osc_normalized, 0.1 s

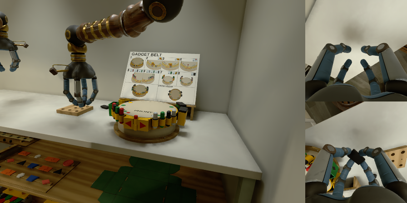R 486 -111 106, 1 -2 -100, 91 42 0, 48, tips 0 -34 178, 24 0 179, 0 34 178, -21 0 178. L 640 519 216, 0 0 -100, 0 -100 0, 50, tips 0 35 179, 34 0 178, 0 -35 179, -35 0 179. Base. Camera -139 -578 303, 95 21 -25, 23 -97 4

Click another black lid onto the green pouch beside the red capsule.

[0.034, -0.126, 0.041, 0.002, -0.002, -0.094, 0.66, 0.000, 0.000, 0.000, 0.000, 0.000, 0.000, 0.000, 0.000, 0.000, 0.000, 0.000, 0.000, 0.000, 0.000, 0.000, 0.000, 0.000, 0.000, 0.49, 0.000, 0.000, 0.000, 0.000, 0.000, 0.000, 0.000, 0.000, 0.000, 0.000, 0.000, 0.000, 0.000, 0.000, 0.000]
